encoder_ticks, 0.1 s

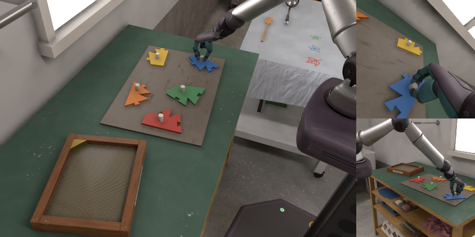R joints 47 69 25 74 6 11 -48, 641 -272 858, 0 0 -100, 100 0 0, 11, tips 15 33 124, 24 59 126, 6 59 125, -10 40 59, -21 40 53. Torso joints 772. Base. Camera 133 796 1610, 36 -63 -69, -84 -53 5
2578,2830,2332,2886,2113,2172,1498,11,15,33,124,24,59,126,6,59,125,-10,40,59,-21,40,53,772,0,0,2048

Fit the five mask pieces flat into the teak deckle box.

2578,2808,2330,2897,2116,2181,1505,0,16,42,122,23,55,124,6,56,124,-10,40,58,-21,40,53,772,0,0,2048
